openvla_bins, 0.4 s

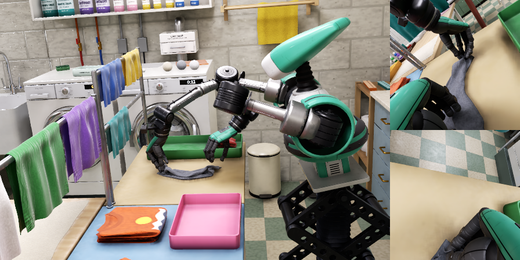R -135 150 1792, 33 94 5, -69 21 69, 0, tips 13 40 126, 17 52 126, 3 50 126, -13 47 122, -28 49 109. L 83 109 1773, -9 97 24, 97 3 24, 32, tips 15 -23 124, 21 -70 125, 4 -71 126, -12 -71 122, -27 -74 109. Base. Camera 675, -8 -95 -29

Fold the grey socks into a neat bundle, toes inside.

128 128 128 128 128 128 0 128 128 128 128 128 128 128 128 128 128 128 128 128 128 128 129 141 133 128 126 127 87 128 128 128 128 128 128 128 128 128 128 128 128 128 128 128 128 128 128
